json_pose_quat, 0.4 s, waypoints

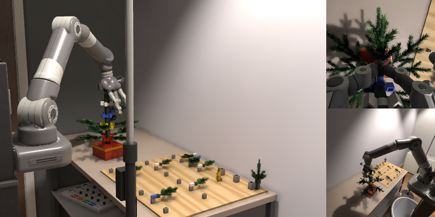R 532 431 1013, 17 -5 -98, 22 -97 9, 5, tips 0 -16 175, 30 94 176, 0 13 178, -30 95 176. Base. Camera -204 -1408 1436, 48 85 -21, 87 -49 1
{"arm": {"position": [0.532, 0.431, 1.013], "rotation": [0.036, 0.989, 0.117, 0.083], "gripper": 0.005, "thumb": [0.000, -0.016, 0.175], "index": [0.030, 0.094, 0.176], "middle": [0.000, 0.013, 0.178], "ring": [-0.030, 0.095, 0.176]}, "base": [0.000, 0.000, 0.000]}

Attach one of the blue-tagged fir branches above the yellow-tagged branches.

{"arm": {"position": [0.532, 0.431, 1.014], "rotation": [0.033, 0.989, 0.117, 0.078], "gripper": 0.009, "thumb": [0.000, -0.018, 0.175], "middle": [0.000, 0.015, 0.178]}}
